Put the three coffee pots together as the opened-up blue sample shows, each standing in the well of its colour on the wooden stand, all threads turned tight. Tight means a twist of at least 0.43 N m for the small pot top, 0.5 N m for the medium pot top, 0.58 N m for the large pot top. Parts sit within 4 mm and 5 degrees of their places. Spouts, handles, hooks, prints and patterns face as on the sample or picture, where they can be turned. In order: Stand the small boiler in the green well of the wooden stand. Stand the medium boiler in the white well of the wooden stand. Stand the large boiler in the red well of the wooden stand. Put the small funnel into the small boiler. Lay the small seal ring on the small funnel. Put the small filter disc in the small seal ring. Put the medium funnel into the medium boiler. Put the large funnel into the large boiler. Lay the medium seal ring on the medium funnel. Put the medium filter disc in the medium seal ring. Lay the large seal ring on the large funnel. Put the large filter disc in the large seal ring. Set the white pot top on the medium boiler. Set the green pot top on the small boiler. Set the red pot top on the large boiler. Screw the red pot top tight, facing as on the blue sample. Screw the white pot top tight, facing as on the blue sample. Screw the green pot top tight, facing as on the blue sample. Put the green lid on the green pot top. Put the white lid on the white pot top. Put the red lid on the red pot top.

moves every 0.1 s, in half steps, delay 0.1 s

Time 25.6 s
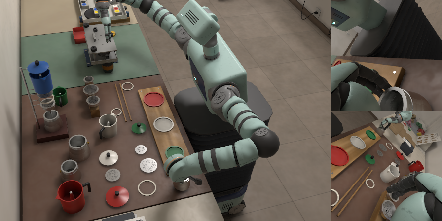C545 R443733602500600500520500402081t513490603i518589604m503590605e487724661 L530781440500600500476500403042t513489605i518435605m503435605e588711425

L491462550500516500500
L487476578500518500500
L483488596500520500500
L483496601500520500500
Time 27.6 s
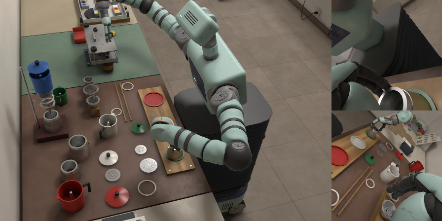C545 R443733603500600500520500402081t513490603i518589604m503590605e486725661 L523779475501600500445500416042t513489605i518435605m503435605e568723419

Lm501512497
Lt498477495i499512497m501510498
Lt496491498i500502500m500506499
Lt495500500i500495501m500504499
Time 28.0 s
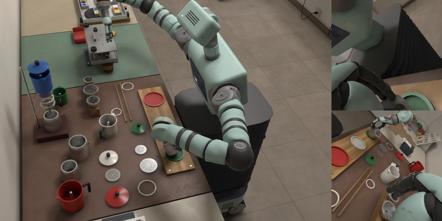C545 R443733602500600500520500402081t513490603i518589604m503590605e486725661 L524779475501600500445500416015t519472602i517452602m504437604e569722419

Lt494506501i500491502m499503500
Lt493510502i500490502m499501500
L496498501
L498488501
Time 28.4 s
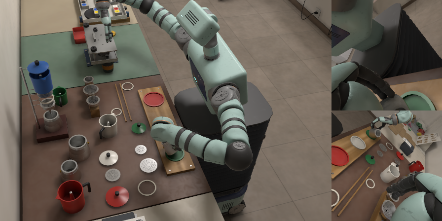C545 R443733603500600500520500402081t513490603i518589604m503590605e486725661 L524779475501600500445501416028t517480603i517443604m504436605e568722419

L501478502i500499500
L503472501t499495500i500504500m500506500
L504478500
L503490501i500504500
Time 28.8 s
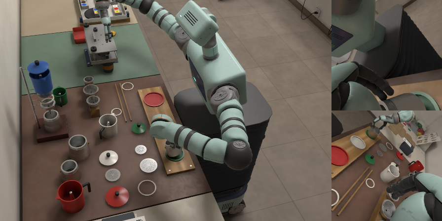C545 R442733603500600500520500402081t513490603i518589604m503590605e486725661 L523775475500600500445500416030t513482604i517441605m503438605e569721420

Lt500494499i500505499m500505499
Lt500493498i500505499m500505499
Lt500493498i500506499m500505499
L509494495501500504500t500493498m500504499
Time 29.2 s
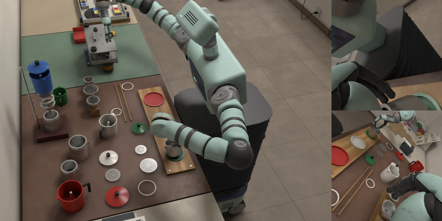C545 R443733603500600500520500402081t513490603i518589604m503590605e486725661 L523774475500600500445500416018t514476604i517447604m503444604e569721420

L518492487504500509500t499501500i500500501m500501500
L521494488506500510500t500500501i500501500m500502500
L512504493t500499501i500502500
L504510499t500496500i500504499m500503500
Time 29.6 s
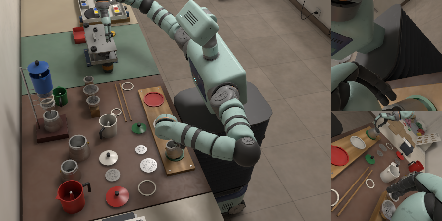C545 R443733603500600500520500402081t513490603i518589604m503590605e486725661 L526773473495600503445500416012t513473603i517449604m503447604e576718421

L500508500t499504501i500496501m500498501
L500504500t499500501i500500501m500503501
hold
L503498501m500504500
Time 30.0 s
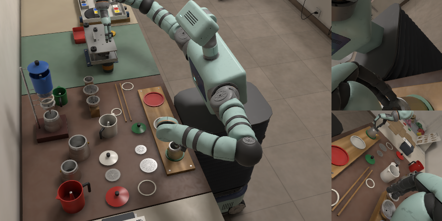C545 R442733603500600500520500402081t513490603i518589604m503590605e486725661 L526775473495600503445500416011t513473604i517451604m503448605e576718421

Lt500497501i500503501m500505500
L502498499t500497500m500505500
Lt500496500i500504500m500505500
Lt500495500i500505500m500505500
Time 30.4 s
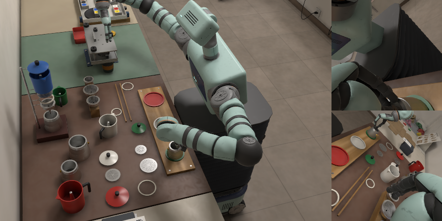C545 R443733603500600500520500402081t513490603i518589604m503590605e486725661 L526775473495600503445500416004t513470605i517453606m503454605e576718421

Lt500499500i500502500m500499500
L498490501502500495500t500507500i500491500m500490500
L492482501505500490500t500514500i500484500m500484500
L483480500506500487500t500518500i500480499m500482500
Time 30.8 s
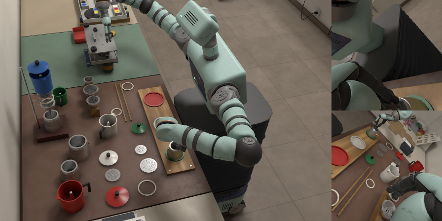C545 R443733603500600500520500402081t513490603i518589604m503590605e486725661 L526775473497600504445502416001t513468604i517455606m503454605e575718420

L477484500508500486500t500519500i500480499m500484500
L484490502505500490500t500519500i500481499m500482500
L496494501t500516500i500484500m500483500
hold
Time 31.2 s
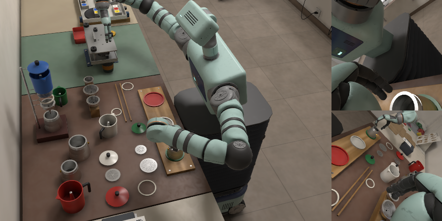C545 R442733603500600500520500402081t513490603i518589604m503590605e486725661 L522772473506599508446510417045t513489605i517431605m503433605e568722420

hold
L506512504
L507526506499500503500
L506528504
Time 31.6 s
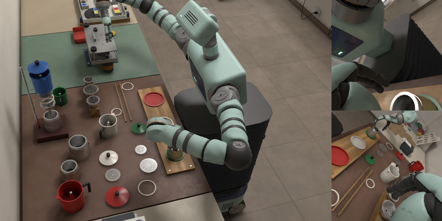C545 R443733603500600500520500402081t513490603i518589604m503590605e486725661 L522773474506599508446510417066t513500605i517421606m503421605e568722419

L505522502
L505514502
L503508501
hold
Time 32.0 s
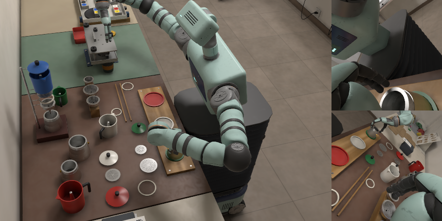C545 R443733603500600500520500402081t513490603i518589604m503590605e486725661 L523778474505600508446510416066t513500605i517421606m503421605e568724419

hold
L503498501
hold
Lt500498500i500502500m500503500
Lt500496500i500504500m500505500
Lt500496500
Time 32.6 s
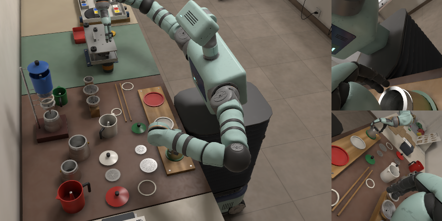C545 R443733603500600500520500402081t513490603i518589604m503590605e486725661 L523779474505600508446509416064t513499605i517422606m503422605e568724419

Lt500496500i500504500m500505500
Lt500496500i500504500m500505500
Lt500496500i500504500m500505500
Lt500496500i500504500m500505500
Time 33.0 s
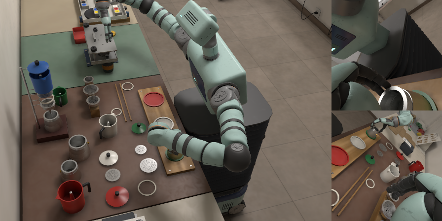C545 R443733603500600500520500402081t513490603i518589604m503590605e486725661 L523779474505600508446509416054t513494605i517427606m503429605e568724419

Lt500496500i500504500m500505500
Lt500496500i500505500m500505500
Lt500496500i500504500m500505500
Lt500501500i500505500m501500500
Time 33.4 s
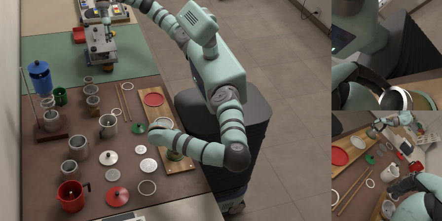C545 R443733603500600500520500402081t513490603i518589604m503590605e486725661 L523779474505600508446509416046t513491605i517432606m503433605e568724419

Lt500496500i500502500m500502500
Lt500484498i500508499m500505499
Lt501473495i500514497m500509498
Lt502472494i500517496m500510497
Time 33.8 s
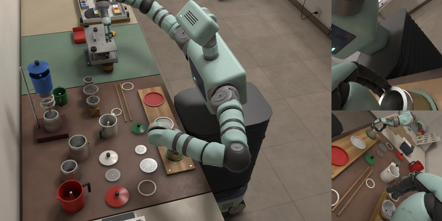C545 R443733603500600500520500402081t513490603i518589604m503590605e486725661 L523779474505600508446509416043t513490605i518434606m503434606e568724419

Lt502471493i500519496m500512497
hold
L502490499i499518496m501512497
L502482499498500501500
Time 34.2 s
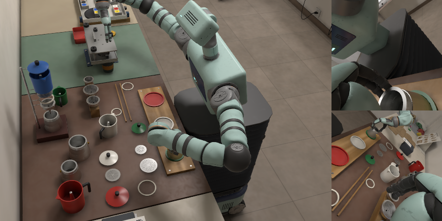C545 R443733603500600500520500402081t513490603i518589604m503590605e486725661 L523779474505600508446509416042t513489605i519435605m503435605e568724419

L501476504491500505500
L502474506485500510500
L504482505490500508500
L503492501497500503500
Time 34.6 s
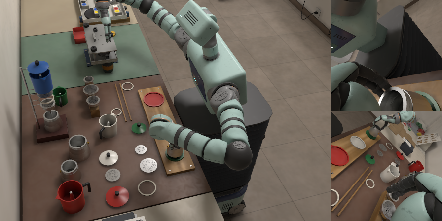C545 R443733603500600500520500402081t513490603i518589604m503590605e486725661 L523774475501600500446501416042t513489605i518435605m504435605e568722419

hold
hold
L503508503502500499500
L506518504
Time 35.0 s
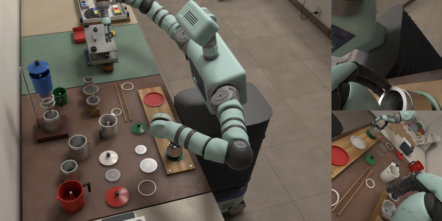C545 R443733603500600500520500402081t513490603i518589604m503590605e486725661 L523775475500600500446500416042t513489605i518435605m504435605e569721420

L505518502
L503512501t503471493
L502508499
L502506499
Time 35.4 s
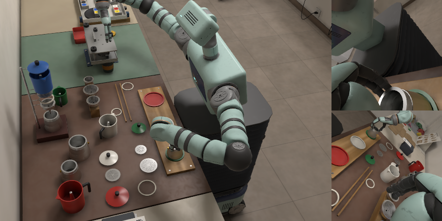C545 R443733603500600500520500402081t513490603i518589604m503590605e486725661 L523779475500600501445501416042t513489605i518435605m504435605e568723419

L503502501
hold
hold
Lt502478496i499514498m500509498
Lt500492499i500505499m500503499
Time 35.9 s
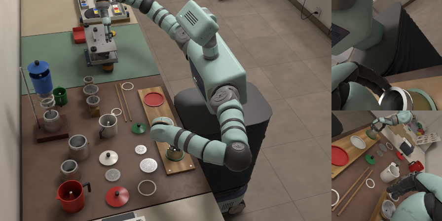C545 R443733603500600500520500402081t513490603i518589604m503590605e486725661 L523780475500600501446501416042t514489605i518435605m504435605e568723419

L502496499t500501500i500499500m500499500
L502494499t500501500i500499500
Lt500501500i500498500m500498500
L503492501t500501500i500498500m500497500
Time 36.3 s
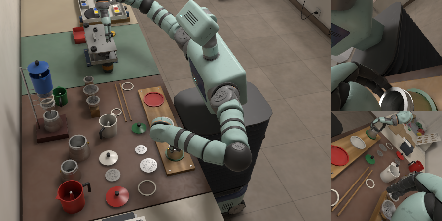C545 R443733603500600500520500402081t513490603i518589604m503590605e486725661 L523779475500600501446501416046t514492605i518433605m503433605e568723419

L503486501t500505500i500495500m500494500
L503478501t499509500i500490500m500490500
L503468501i500490500m500491500
L499462498500498500500t499501500i500497500m500497500
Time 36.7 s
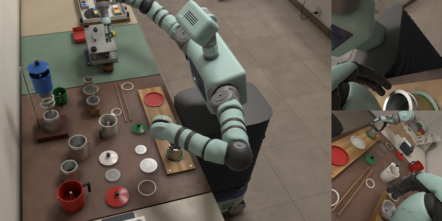C545 R443733603500600500520500402081t513490603i518589604m503590605e486725661 L523776475500600501446501416059t513498605i518426606m503426606e569722419

L485470495500484500500t500503500i500496500m500495500
L469482491502470499500t500506500i499493500m500493500
L454490486500466500500
L445494485500464500500
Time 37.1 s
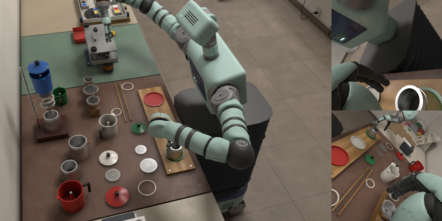C545 R443733603500600500520500402081t513490603i518589604m503590605e486725661 L518770474501600501459501409073t513504605i518418606m503419606e570721420

L438496483501464502500i500499500
L435496482499464503500
L435496480498464501500
L433496481500464500500e469508503
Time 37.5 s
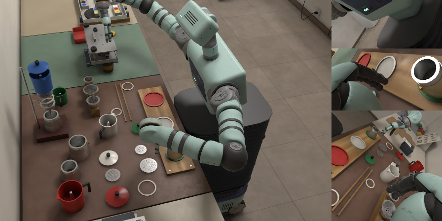C545 R443733603500600500520500402081t513490603i518589604m503590605e486725661 L504770470500600501485501401077t513506605i518416606m503416605e565723419

L433496481499464503500
L433496481499464503500
L433496481499464503500
L433496481499464503500
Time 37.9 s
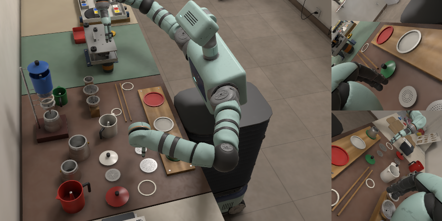C545 R443733603500600500520500402081t513490603i518589604m503590605e486725661 L488770466500600501513501401077t513506605i518416606m503416605e558725420

L433496481498464501500
L433496481498464501500
L433496481499464503500
L433494481499464503500
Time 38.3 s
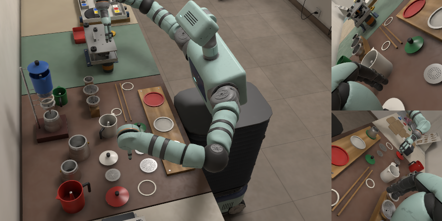C545 R443733603500600500520500402081t513490603i518589604m503590605e486725661 L472769461501600501540500408077t513506605i518416606m503416605e551728421

L433496481499464503500
L433496481499464503500
L433494481498464501500
L433496481498464501500
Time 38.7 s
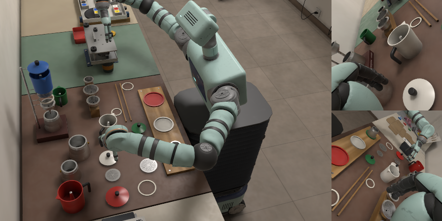C545 R443733603500600500520500402081t513490603i518589604m503590605e486725661 L457769457500600501563500422077t513506605i518416606m503416605e543729424

L431496481499464503500
L431496481499464503500
L433494481498464501500
L435496480498464501500
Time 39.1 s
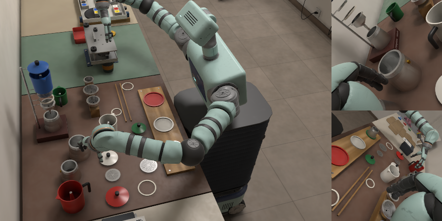C545 R443733603500600500520500402081t513490603i518589604m503590605e486725661 L441769453501600501582500442077t513506605i518416606m503416605e533730428

L437496481499464503500
L442496484499464503500
L449496485498464501500
L456496487496464501500
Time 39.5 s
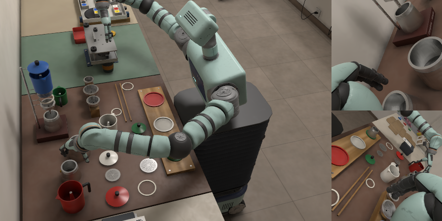C545 R442733603500600500520500402081t513490603i518589604m503590605e486725662 L427768449501600501594500467077t513506605i518416606m503416605e523730435

L467500491496464501500
L476504494499466503500
L488500496499480503500
hold
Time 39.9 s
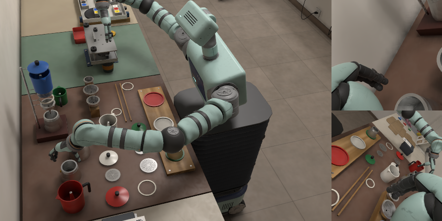C545 R442733603500600500520500402081t513490603i518589604m503590605e487725662 L420769447500600501600500492077t513506605i518416606m503416605e517729440

hold
L504498500
L504500500
L506512500500498500500
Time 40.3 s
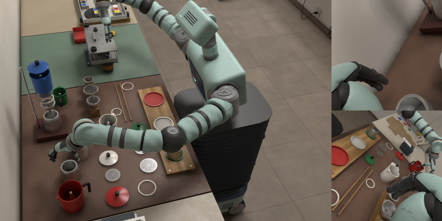C545 R443733603500600500520500402081t513490603i518589604m503590605e487725662 L420769447500600500600500493077t513506605i518416606m503416605e517729441

L508524499
L508532499
L508536499
L504530500
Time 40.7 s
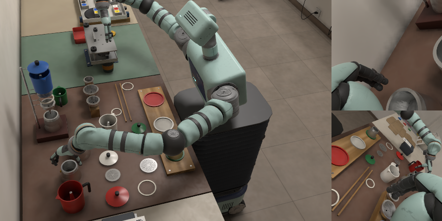C545 R443733603500600500520500402081t513490603i518589604m503590605e487725662 L421776447500600500600500494077t513506605i518416606m503416605e517732439

L504522500
L504512500
L504506500
hold
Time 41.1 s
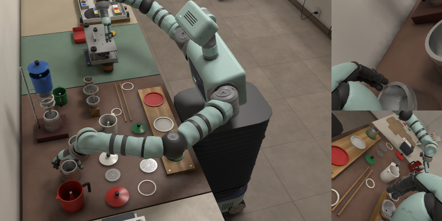C545 R442733603500600500520500402081t513490603i518589604m503590605e487725662 L421781447500600500600500493077t513506605i518416606m503416605e518734439

L503498501
hold
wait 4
L506496498
hold
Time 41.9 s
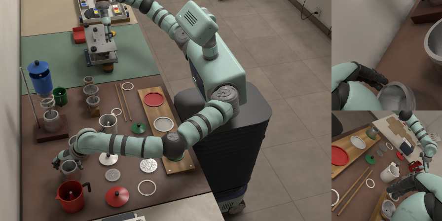C545 R443733603500600500520500402081t513490603i518589604m503590605e487725662 L421781447500600500600500493077t513506605i518416606m503416605e518735439

hold
L503498501
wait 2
L501496502
Lt500496500i500504500m500504500
hold
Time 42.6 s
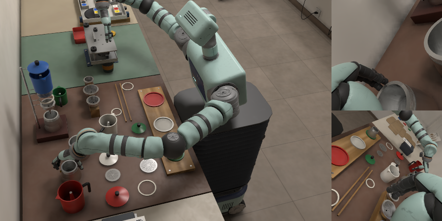C545 R443733603500600500520500402081t513490603i518589604m503590605e487725662 L421781447500600500600500493077t513506605i518416606m503416605e518735439

Lt500496500i500504500m500505500
Lt500497500i500503500m500505500
Lt500497500i500504500m500505500
Lt500497500m500505500
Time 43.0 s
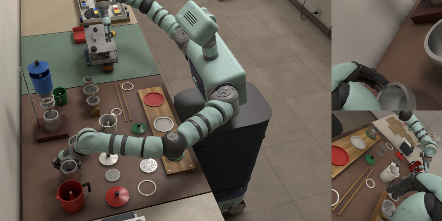C545 R443733603500600500520500402081t513490603i518589604m503590605e487725662 L421781447500600500600500493067t513501605i517421606m503422605e518735439

Lt500497500i500503500m500505500
Lt500497500i500503500m500505500
Lt500497500i500503500m500502500
Li500503500m500499500
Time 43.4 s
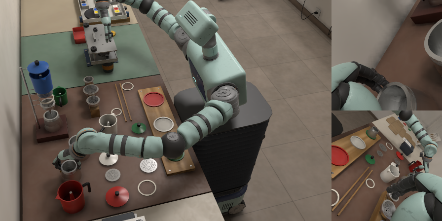C545 R442733603500600500520500402081t513490603i518589604m503590605e487725662 L421781447500600500600500493059t513497605i517425606m503427606e518735439

Lt500502500i500503500
Li500499500
Lt500491500i500505500m500504499
Lt501479499i500512500m500508499
Lt501471496i500518498m500510498
hold
Lt501473495i499518497m501511498
